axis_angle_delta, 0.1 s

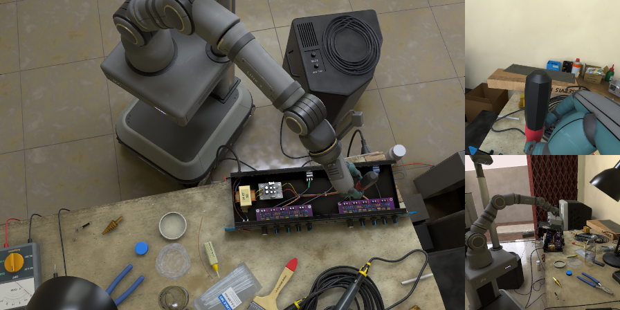R 135 654 914, -37 53 -77, 82 57 0, 5, tips 14 28 104, 13 53 105, 5 37 53. Camera 464 552 1806, -25 -17 -95, -56 83 0

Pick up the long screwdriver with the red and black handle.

position: -0.2 -0.1 0.0; rotation: -0.01 0.00 -1.00 9.0; gripper: 0.0; thumb: 0.1 1.2 -0.4; index: 0.1 -1.1 -0.4; middle: 0.0 0.0 0.0
